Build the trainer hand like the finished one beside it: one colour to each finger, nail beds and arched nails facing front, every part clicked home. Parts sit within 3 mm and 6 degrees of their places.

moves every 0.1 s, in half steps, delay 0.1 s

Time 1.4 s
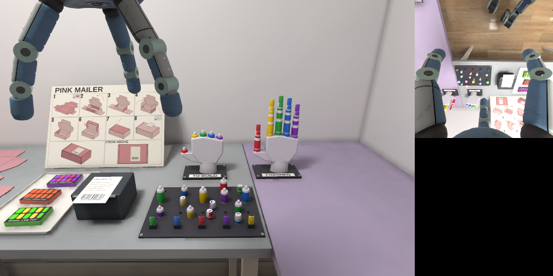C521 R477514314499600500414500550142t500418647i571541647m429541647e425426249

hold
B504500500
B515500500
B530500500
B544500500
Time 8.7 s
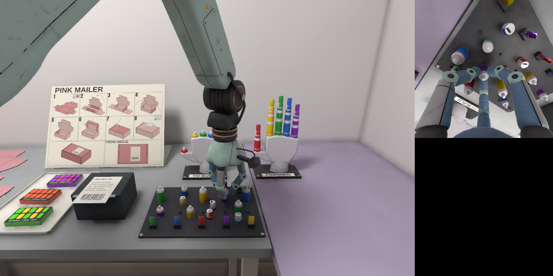C521 R512591384500600500403500477014t500485647i513507646m487507646e482460339

R499460507
R498446522500502500500
R498434542500504500500
R495426558500508500500
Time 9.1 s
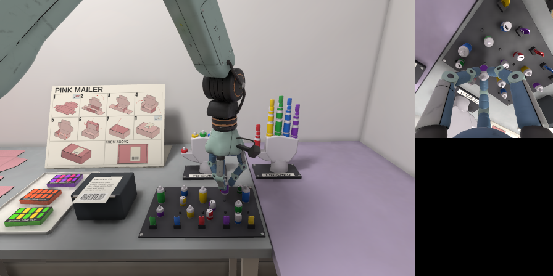C521 R512582387500600500402500478014t500485646i513507646m487507646e479455337

R494418569500510500500
R494418572499512502500
R494424572499512502500
R496428576502512501500
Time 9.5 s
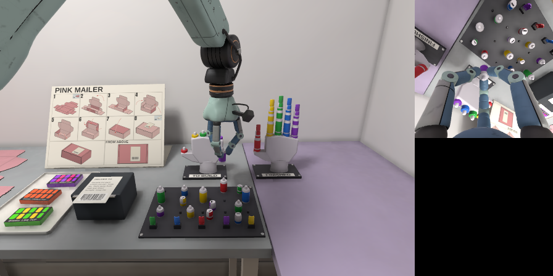C521 R510564402500600499401500486014t500485646i513507646m487507646e475455338

R497442582502512501500
R500466584500510500500
R500490574500506500500
R500508551
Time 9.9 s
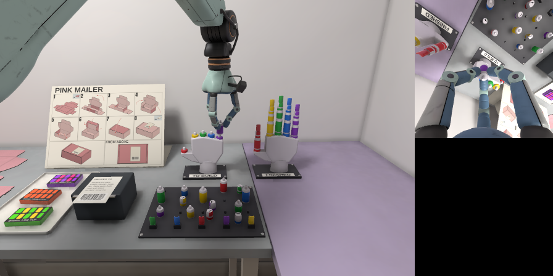C521 R510554419500600499400500493014t500485646i513507646m487507646e475464347

R501512528
R501506511
hold
hold
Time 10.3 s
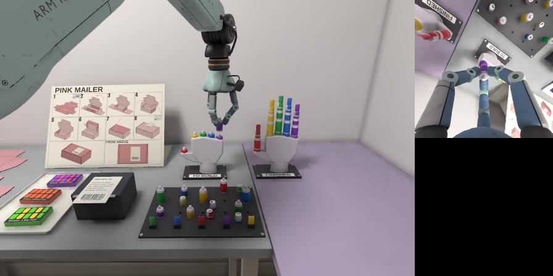C521 R510555425500600500400500494014t500485646i513507646m487507646e476467349

hold
hold
R500508503t500514493i483490490m517489490
R500516503t500521487i474485482m525484481
R500518503t500522486i473485480m527484479
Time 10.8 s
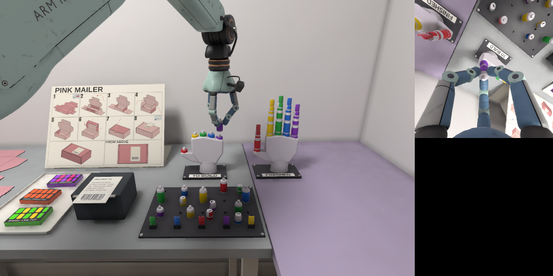C521 R510557425500600500400500494013t500485646i513507646m487507646e476468350

R499514502
R500514500
R500514500t500521488
R500518500
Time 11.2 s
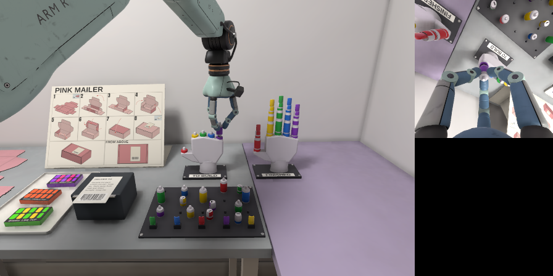C521 R510560426500600500400500494012t500486645i512508646m488507646e476469350

R501524498
R501528498
R500532500
R500530500
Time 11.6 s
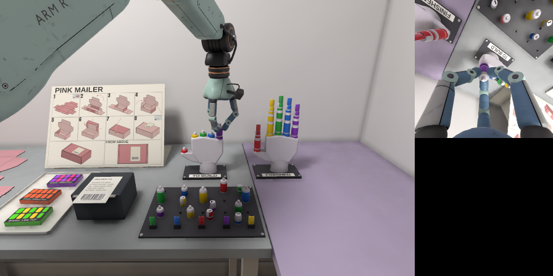C521 R510561425500600501400500494012t500486645i512508645m488507645e477470351

R500526500
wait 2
R501516498
R501506498
R501502498
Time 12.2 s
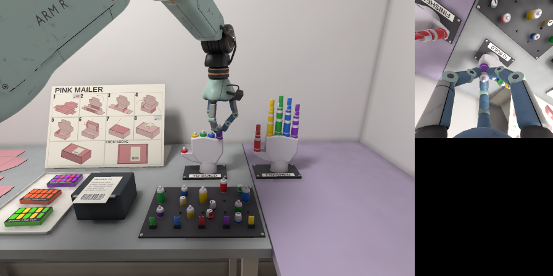C521 R510561426500600500400500494012t500486645i512508645m488508645e476470351

R501498498
R501498498
R501498498
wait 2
Rt500511495i486491492m515491492
Rt500499500i499500500m501500500
Rt500498500i502501500m498501500
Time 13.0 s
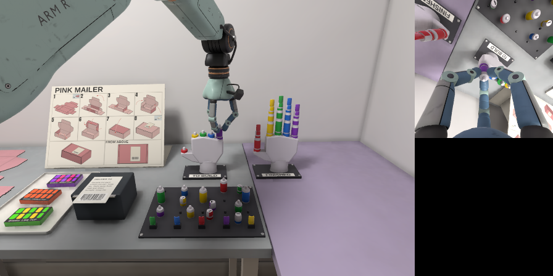C521 R510561425500600500400500494013t500486646i512508646m487508646e476470351

Rt500496500i503502500m497502500
Ri503501499m498501499
hold
hold
